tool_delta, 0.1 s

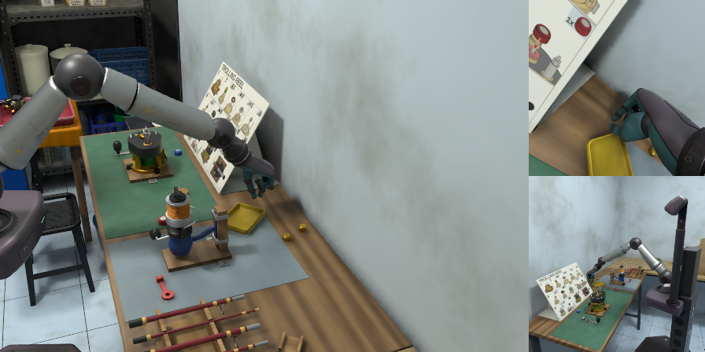R 0 745 1258, 0 100 0, 90 0 44, 0, tips 15 38 125, 16 55 126, 6 43 74, -10 40 66, -22 39 60. Base. Camera 794, 1 48 88, 100 -3 0

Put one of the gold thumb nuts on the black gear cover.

R500501493500500500500t500500500i500500500m499500501r500500500l500500500
